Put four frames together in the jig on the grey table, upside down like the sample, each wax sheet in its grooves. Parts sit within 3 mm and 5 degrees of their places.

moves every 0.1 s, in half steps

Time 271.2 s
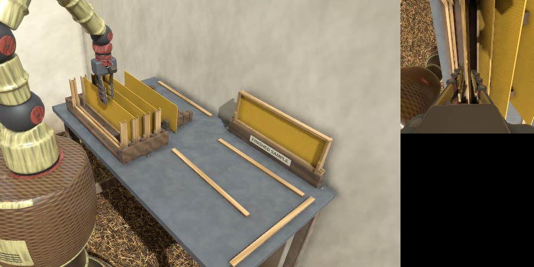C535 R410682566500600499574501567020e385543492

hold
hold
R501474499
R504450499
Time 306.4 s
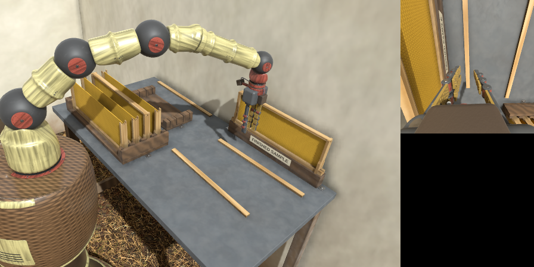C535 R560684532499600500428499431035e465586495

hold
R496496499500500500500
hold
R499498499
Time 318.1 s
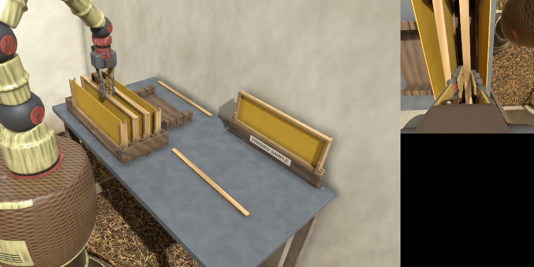C535 R410675567499600499426499433021e384539489

hold
hold
hold
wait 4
R501496496
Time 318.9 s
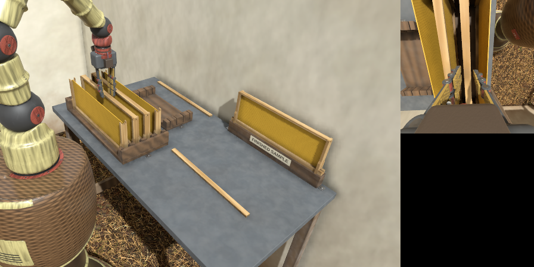C535 R410675567499600499426499433032e384539489

hold
hold
R500492497
R500472497
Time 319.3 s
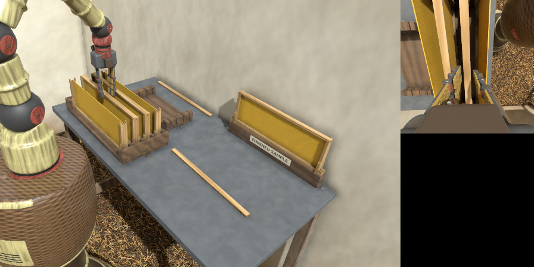C535 R410674566499600499426499433032e384539489

R500454497
R500452497
R500464497
R500482497
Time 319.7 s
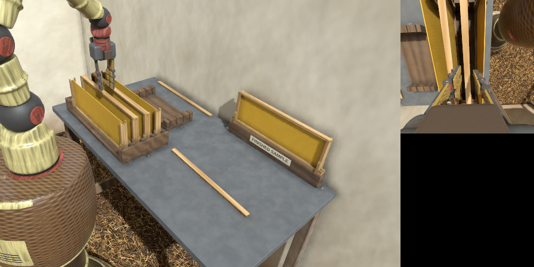C535 R410665566500600499426499433032e382537484

R501494499
hold
hold
B501501500
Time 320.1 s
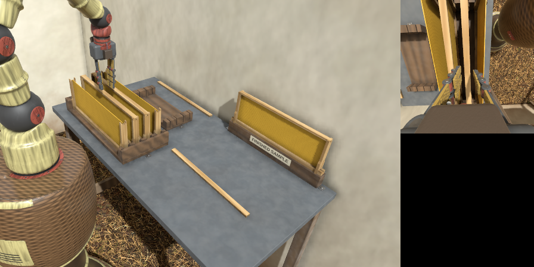C535 R410666567499600499426499433032e382537484

B505508500
B514520500
B522532500
B527538500
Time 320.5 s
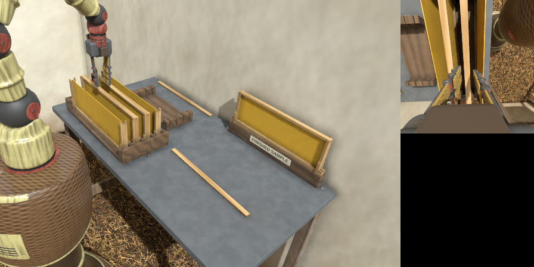C535 R402665575499600499426499433032e376537492

B526537500
B520529500
B510515500
R510492485
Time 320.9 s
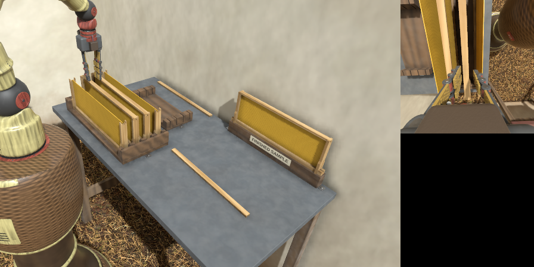C535 R392666584500600499426499433032e365537501

hold
hold
hold
hold
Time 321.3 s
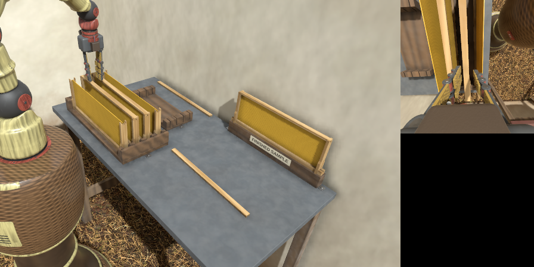C535 R393665583499600499426499433032e366537501

hold
hold
hold
hold
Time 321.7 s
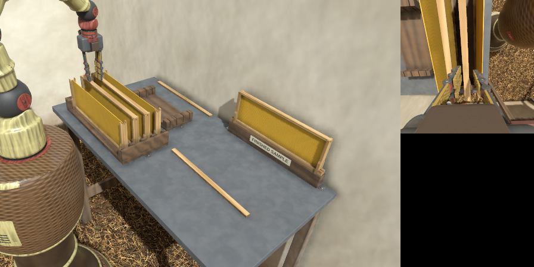C535 R393665583500600499426499433032e366537501

R518500516500500500496
R538504536501500499500
R559508555
R574508568503500497500
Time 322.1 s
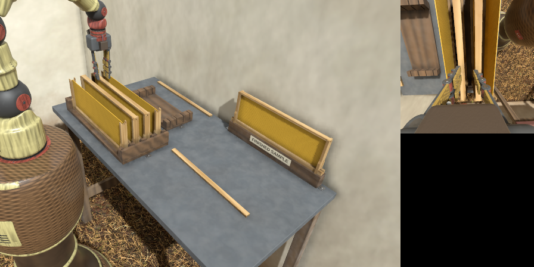C535 R402667593500600499426499433032e369539509

R584508578504500496500
R588508582
R591508582504500496500
R589510583506500494500
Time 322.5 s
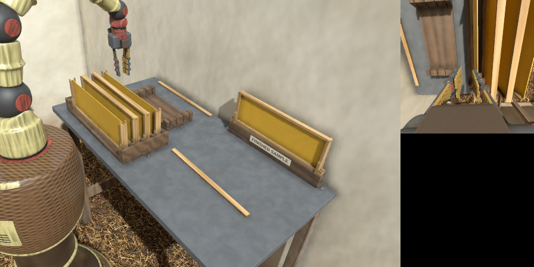C535 R421670611502600501426502433028e380546525

R589508583506500494500
R589508583506500494500
R589508583
R588510585504500496500
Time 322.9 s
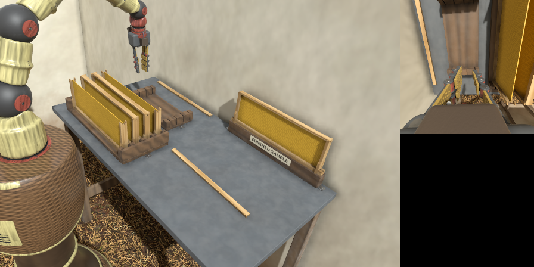C535 R440673629503600503426504433028e391558540

R588508585506500494500
R588508585506500494500
R585508582506500494500
R582512579
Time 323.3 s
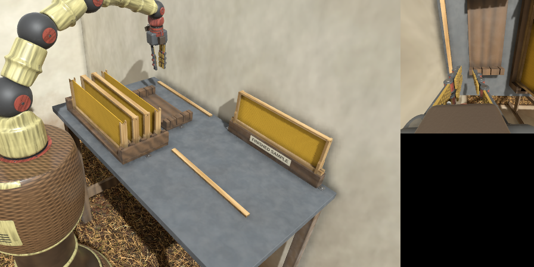C535 R459676648506600505426507433028e402575554

R574516573504500496500
R567522566506500494500
R546526547
R524528524
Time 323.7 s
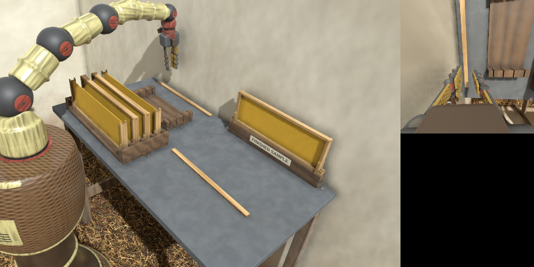C535 R472682660507600506426510433028e411596565

R508516509
hold
hold
hold
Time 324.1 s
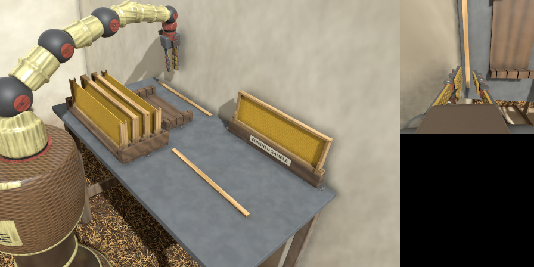C535 R473684661508599507426511433028e412599566

hold
hold
R494496497
R492496497
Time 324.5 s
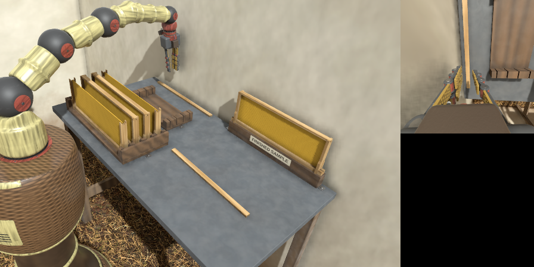C535 R473684661508599507426511433028e412600566

hold
hold
hold
hold
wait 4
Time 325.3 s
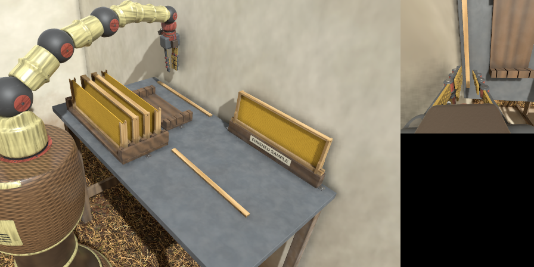C535 R472684661508599507426511433028e412599566

R510512485
R526532472
R543556455
R552568447
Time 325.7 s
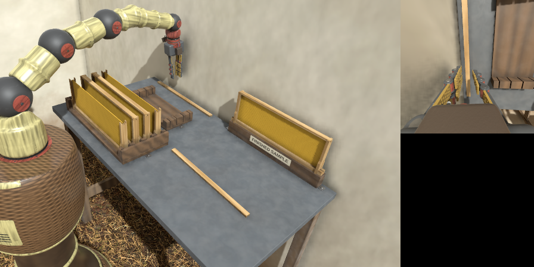C535 R480693655508599507426511433028e415601564

R552578447
R544578457
R530576474
R514564489500500497500
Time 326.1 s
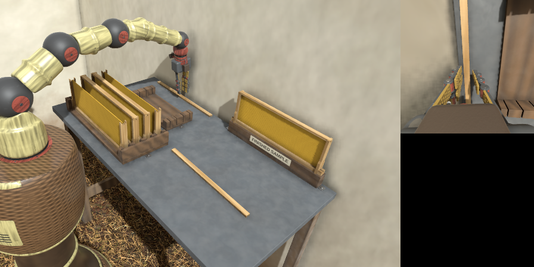C535 R489711648507599507426510433028e422608562

R506546497
R501530499
R500512497
R497504497
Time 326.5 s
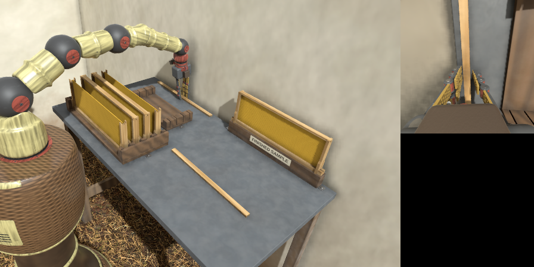C535 R489717648508599507426511433028e423613563

hold
hold
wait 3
R499494496
hold
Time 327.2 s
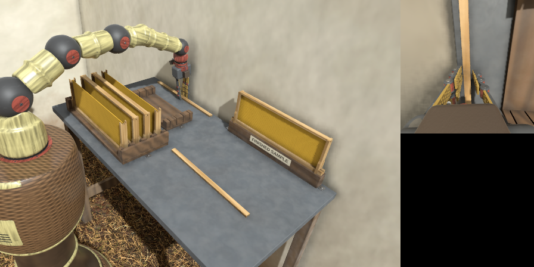C535 R490717648509599507426511433028e423613563

R496494496
hold
hold
hold
R497496497500500500480
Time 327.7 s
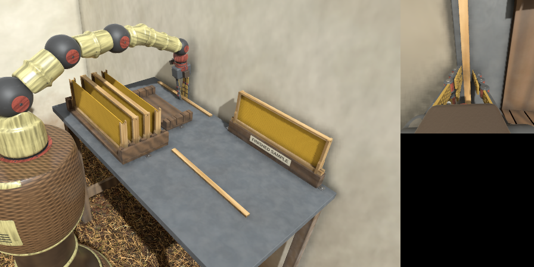C535 R489717648509599507426511433028e423613563

hold
hold
R497494497
hold
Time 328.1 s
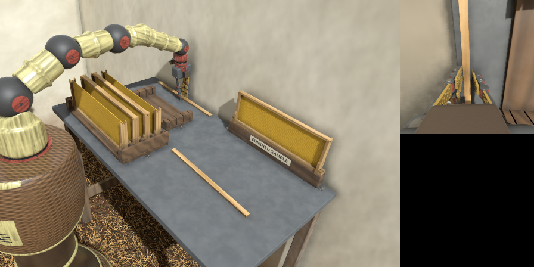C535 R489717648508599507426511433024e423613563

hold
hold
hold
hold
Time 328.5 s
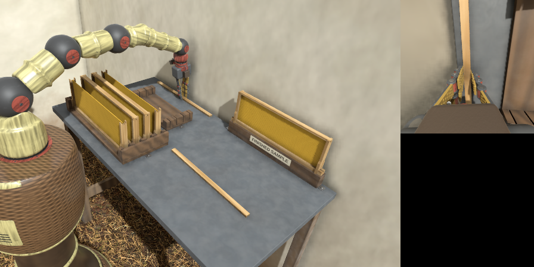C535 R489717648508599507426511433018e423613563

hold
hold
hold
R496472496
R492448491
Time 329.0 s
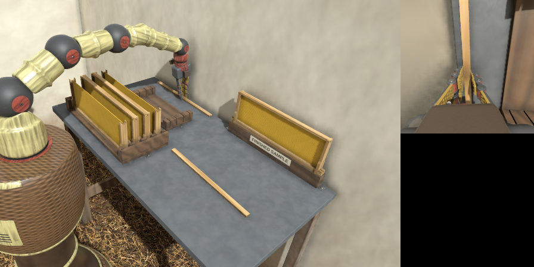C535 R489716647508599507426511433018e422612562

R476426476
R457424456
R443426441
R437436433
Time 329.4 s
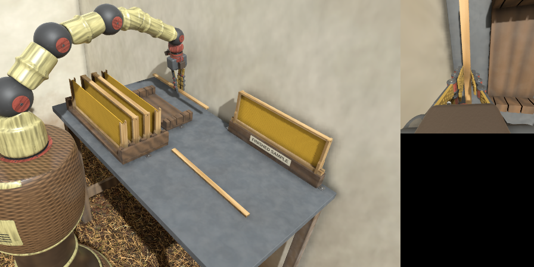C535 R482701640509599508426512433018e416590555

R432444427
R426442424
R423440421
R423440418
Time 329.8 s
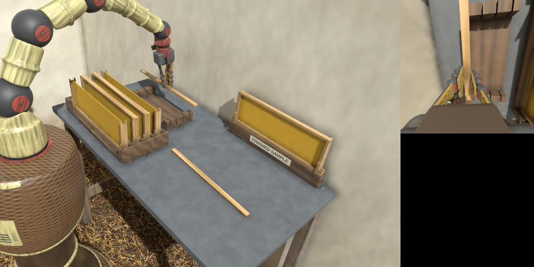C535 R467689624509599508426513433018e405569542

R423440418
R423440421
R423440421
R423440421
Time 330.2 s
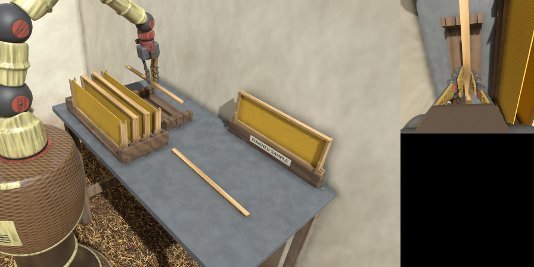C535 R451676607509599508426513433018e392552527

R423440418
R423442418
R428460423
R433480431
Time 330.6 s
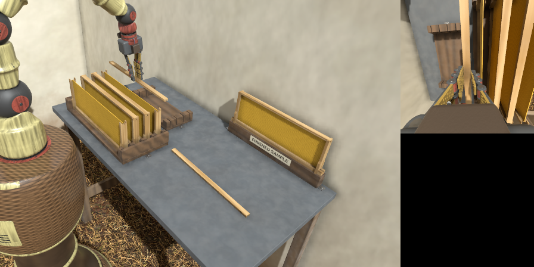C535 R435665590509599508426513433018e379541509

R454506453
R480526480
R497528497
hold
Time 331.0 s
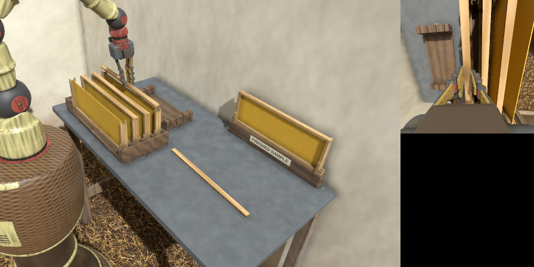C535 R429669584509599507426511433018e376540506

R501498499
hold
hold
hold
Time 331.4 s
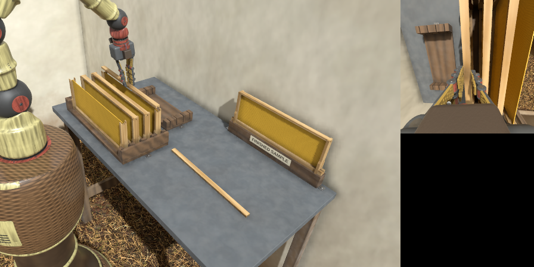C535 R429670584509599507426511433018e376540506

hold
R501498501
hold
hold
